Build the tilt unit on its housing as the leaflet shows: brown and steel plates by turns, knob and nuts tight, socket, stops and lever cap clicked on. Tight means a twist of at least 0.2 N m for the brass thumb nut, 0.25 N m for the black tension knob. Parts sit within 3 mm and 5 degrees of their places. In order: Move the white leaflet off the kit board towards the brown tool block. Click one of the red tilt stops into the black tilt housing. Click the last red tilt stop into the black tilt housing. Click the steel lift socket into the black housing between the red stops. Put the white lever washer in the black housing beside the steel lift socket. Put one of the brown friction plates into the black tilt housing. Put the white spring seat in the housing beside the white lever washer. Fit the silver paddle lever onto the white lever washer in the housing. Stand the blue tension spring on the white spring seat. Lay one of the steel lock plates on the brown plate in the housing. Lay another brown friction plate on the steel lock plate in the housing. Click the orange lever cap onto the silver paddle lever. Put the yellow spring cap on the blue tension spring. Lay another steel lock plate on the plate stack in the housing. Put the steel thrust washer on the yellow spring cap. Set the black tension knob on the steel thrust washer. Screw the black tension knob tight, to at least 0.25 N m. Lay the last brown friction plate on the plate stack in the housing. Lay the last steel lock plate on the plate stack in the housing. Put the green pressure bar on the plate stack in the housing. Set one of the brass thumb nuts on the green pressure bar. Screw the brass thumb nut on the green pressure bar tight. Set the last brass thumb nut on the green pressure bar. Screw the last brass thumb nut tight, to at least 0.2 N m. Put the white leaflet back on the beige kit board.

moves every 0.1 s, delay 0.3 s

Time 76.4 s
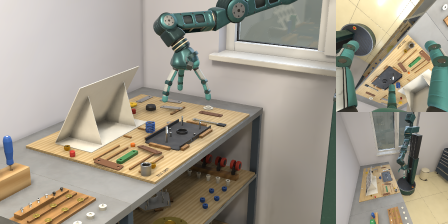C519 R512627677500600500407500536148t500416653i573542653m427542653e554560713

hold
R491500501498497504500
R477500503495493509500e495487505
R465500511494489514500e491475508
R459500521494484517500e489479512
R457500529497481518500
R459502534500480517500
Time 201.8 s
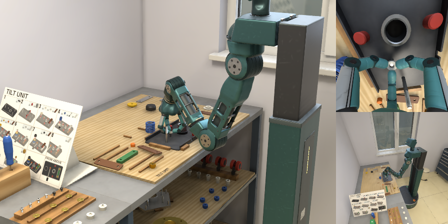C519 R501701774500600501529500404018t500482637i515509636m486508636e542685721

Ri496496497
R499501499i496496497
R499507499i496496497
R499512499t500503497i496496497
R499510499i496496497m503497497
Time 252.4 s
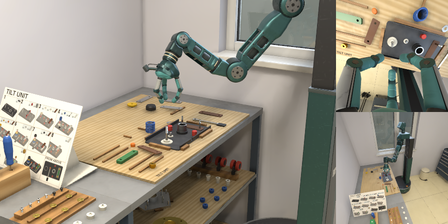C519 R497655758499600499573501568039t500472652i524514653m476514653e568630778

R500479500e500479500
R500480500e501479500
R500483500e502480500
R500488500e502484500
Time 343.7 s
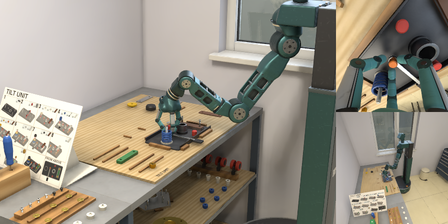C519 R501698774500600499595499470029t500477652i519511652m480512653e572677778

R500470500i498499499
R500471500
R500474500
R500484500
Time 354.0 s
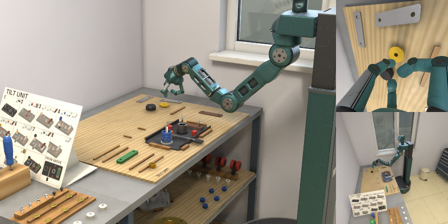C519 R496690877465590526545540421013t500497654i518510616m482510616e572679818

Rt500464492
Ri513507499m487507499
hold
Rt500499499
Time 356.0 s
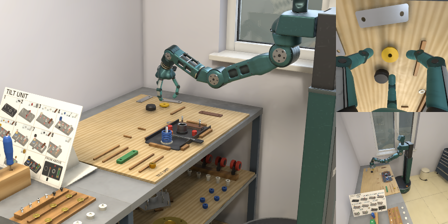C519 R495691879500600500550500413074t500449653i537522652m464521653e556654828

Rt500504500i499499500m501500500
Rt500505500
hold
R500503500
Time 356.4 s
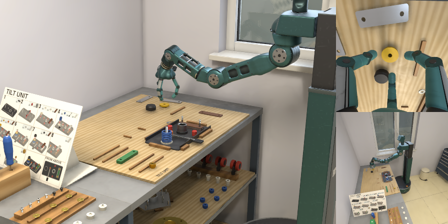C519 R495691879500600500550500413053t500459652i528516651m473516651e556654828

R498512501
R496520501
R497522501
R498518500
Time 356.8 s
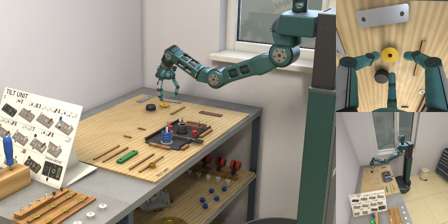C519 R495693879500600500550500413060t500461652i533519652m467519653e556654828

R500514500
R500509500
hold
hold
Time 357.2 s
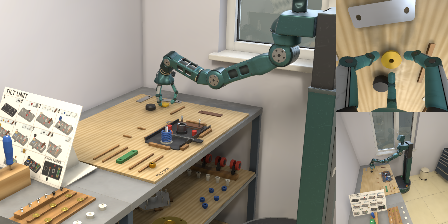C519 R494700879500600500550500413060t500461652i533519652m467519653e557655828

hold
Rt500504500i496498500m504498500
Rm505497500
Rt500504500i496497500
Rt500504500i496497500m505497500
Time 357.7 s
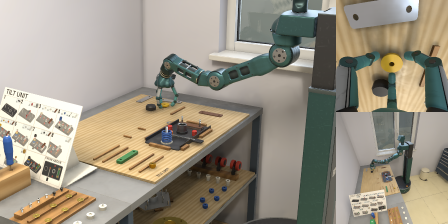C519 R494702879500600500550500413060t500461652i533519652m467519653e557656828

Rt500504500i496498500m505497500
Rt500504500i496497500m505497500
Rt500501500i499499499m502499499
Rt500505498i492496497m508495497
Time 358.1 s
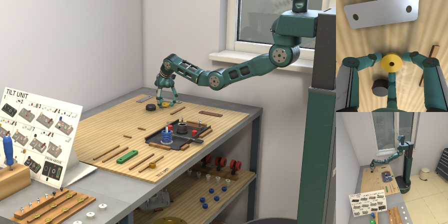C519 R494702879500600500550500413048t500467652i528516652m473516653e557656828

Rt500511496i486492494m514492493
Rt500513495i483490493m517490492
hold
hold
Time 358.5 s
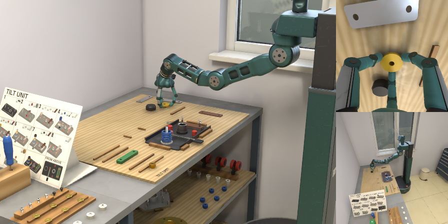C519 R494702879500600500550500413044t500468652i526515652m474515652e557656828

R500490499m516491493
R498478497499499500500
R493468486500497500500
R488465473500495500500
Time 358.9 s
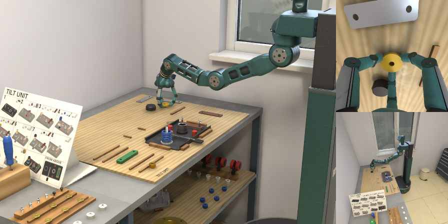C519 R494702879500600500550500413043t500469652i526515652m475514652e557656828

R484469461500493500500
R482474455500491499500
R483481450500490499500
R484484448499491500500
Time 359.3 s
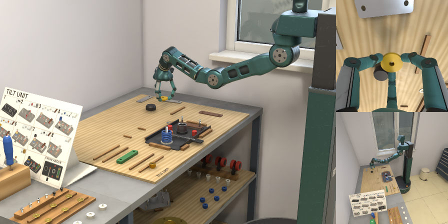C519 R490689872500600500554500416043t500469652i526515652m475514652e553653824

R487487447499491500500
R488489447500490500500
R491491446500489499500
R493492445499490499500
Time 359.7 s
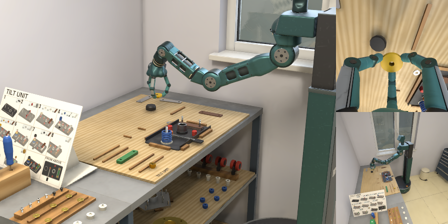C519 R483681850500600500565500424043t500469652i526515652m475514652e548654813

R494493444499490500500
R496494444500490500500
R499495444500489500500
R502496444499489500500
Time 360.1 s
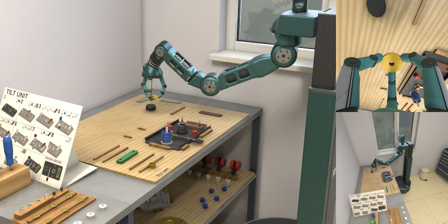C519 R480677827500600500576500435043t500469652i526515652m475514652e546656802

R504497444499489500500
R506497445499490499500
R509498445500490499500
R511499445500489500500
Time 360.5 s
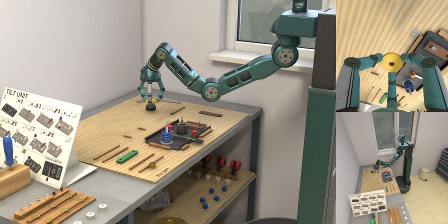C519 R480675801500600500586500449043t500469652i526515652m475514652e546659789

R514500445500489500500
R516501446499489500500
R518503447499489499500
R519505450500489499500
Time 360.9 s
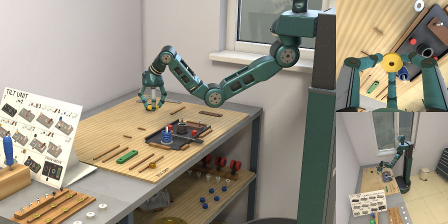C519 R484674780500600500592500461043t500469652i526515652m475514652e548662777

R519508457500490500500
R516510467499492500500
R509507482
R503503494
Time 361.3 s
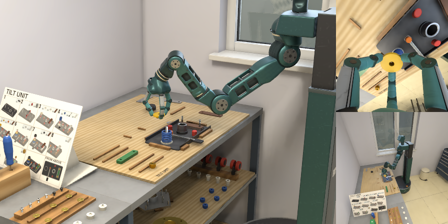C519 R492676756500600501598500478043t500469652i526515652m475514652e553666766

R500500500500500500500
hold
R501500501
R503503506
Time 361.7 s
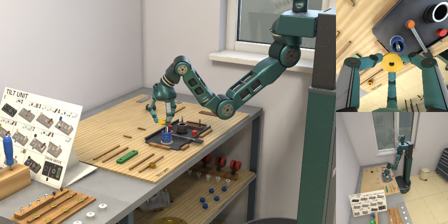C519 R495678752500600500598500481043t500469652i526515652m475514652e555668763

R505507512501500500500
R506508515501500501500
R506507514501500501500
R504507508
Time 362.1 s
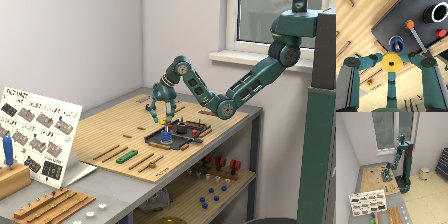C519 R496680754500600501598500482043t500469652i526515652m475514652e556670765

R501506502
R500506500
R500505500
R500503500
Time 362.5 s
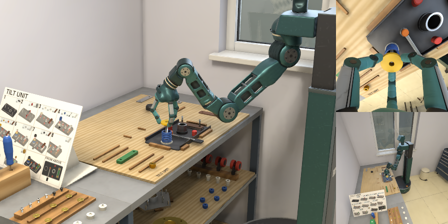C519 R497682758499600501598501482043t500469652i526515652m475514652e559673767

R500501500
hold
hold
R500507500
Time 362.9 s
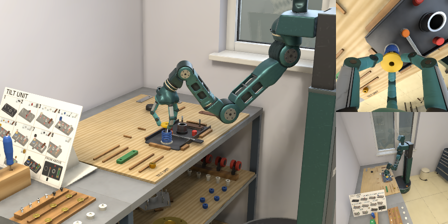C519 R497684758499600501598501482043t500469652i526515652m475514652e559674767

R500513500
R500514500
R500511500
hold
hold
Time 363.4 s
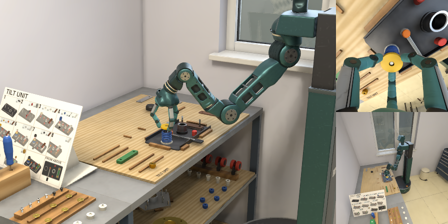C519 R497688758499600501598501482043t500469652i526515652m475514652e561676768

hold
Rt500509497i488492496m512493496
Rt500503499i496497499m504497499
Rt500499500i501500500m499500500
Rt500499500
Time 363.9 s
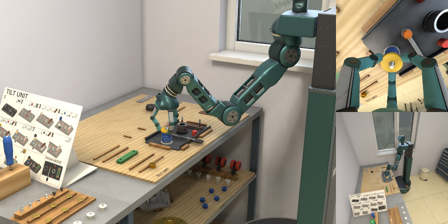C519 R497690758499600501598501482043t500469652i526515652m475514652e562676768

Rt500498500i501501500m499501500
Rt500498500i502501500m498501500
Rt500496500i503502500m497502500
Rt500498500i503502500m496502500
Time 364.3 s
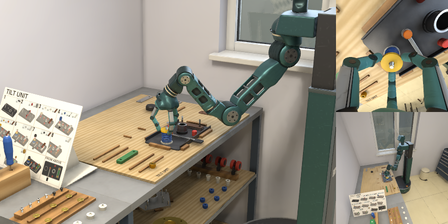C519 R497690758499600501598501482047t500467652i528516652m473516652e562676768

Ri503502500
Rt500499500m498501500
Rm498501500
hold
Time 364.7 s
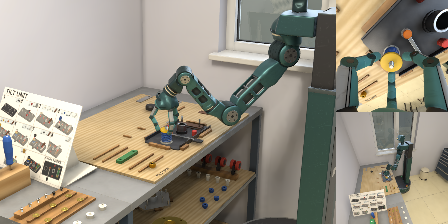C519 R497690758499600501598501482055t500464652i531518652m469518652e562676768

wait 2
R500488500
R500475500
R500469500
R500471500
R500481500
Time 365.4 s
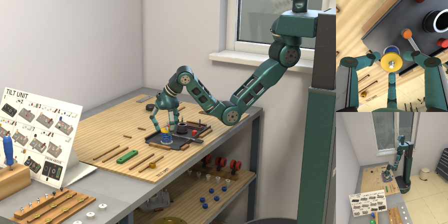C519 R497686758499600501598501482057t500463652i532519652m468519653e560674767

hold
hold
hold
Rt500504501i499500501m501499501
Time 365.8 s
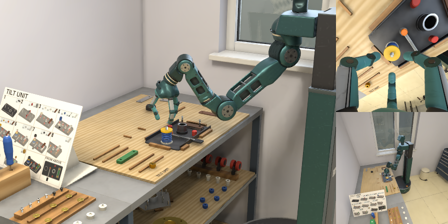C519 R497677758499600501598501482057t500463652i532519652m468519653e556670766

Rt500519503i496497503m500500505
Rt500541500i489494508m511494508
Rt500556488i487493507m516491507
Rt500549482i487493504m516491504
Ri492495501
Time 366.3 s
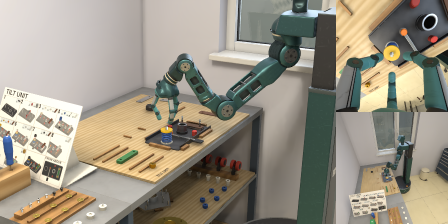C519 R497677758499600501598501482041t500484656i529517657m468518658e556670766

Ri495497500
Rt500502498i497498499m504498498
Rt500493505i490494490m505497492
Rt500479513i495497476m504498476
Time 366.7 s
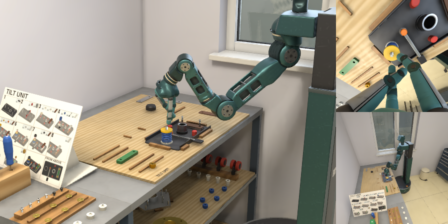C519 R497677758499600501598501482030t500532638i517510661m484509662e556670766

Rt500472514i502501460m499500459
Rt500481508i510506463m492504461
Rt500481509i505503477m496502475
Ri502501488m499501485
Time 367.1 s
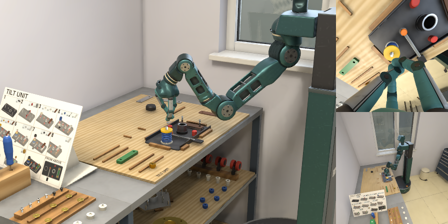C519 R497677758499600501598501482015t500523642i511506639m490506639e556670766

Rt500493502i502501496m497502497
Rm497501498
R500498500
R500492500e500493500
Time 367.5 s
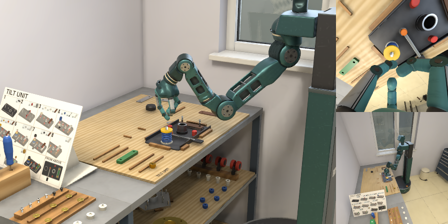C519 R497677758499600501598501482010t500502652i517510613m484509613e556670766

R500487501e500487500
R500486500e501486500
R501492500
hold
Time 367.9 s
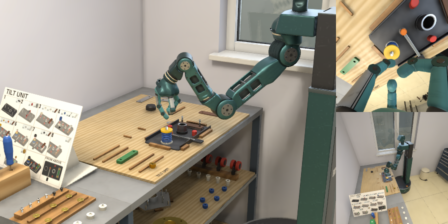C519 R497674758499600501598501482010t500500653i517510613m483510612e556667766

hold
hold
hold
R495508513500503501500
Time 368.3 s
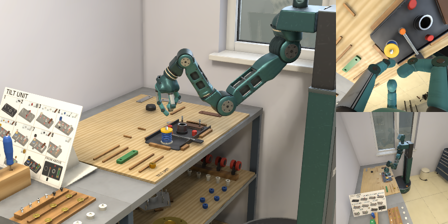C519 R497672758499600501598501482010t500500653i517510613m483510612e556665766

R489515527500506503500
R485516541499509504500
R483512549499511505500
R485510554499512506500
R487508555500512506500
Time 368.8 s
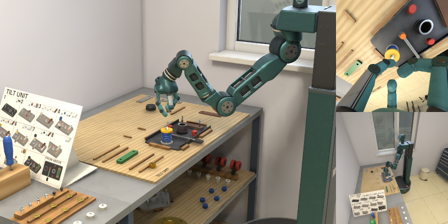C519 R493676767496600501597504474010t500500653i517510613m483510612e557668772

R490506556500511506500
R492505556501511505500
R495505557501512505500
R497505557501512506500
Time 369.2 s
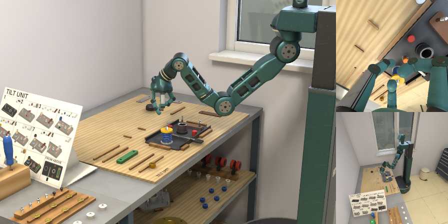C519 R487680791488599501590511458010t500500653i517510613m483510612e558670784

R500505557501511506500
R502505556501511505500
R505505556502512505500
R507505556502512505500
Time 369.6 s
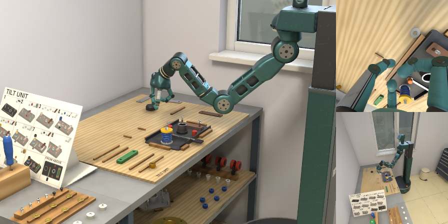C519 R486682812482598504582517445010t500500653i517510613m483510612e560672795

R510504556502511505500
R512504555502511505500
R515505555503511505500
R517506554503511504500
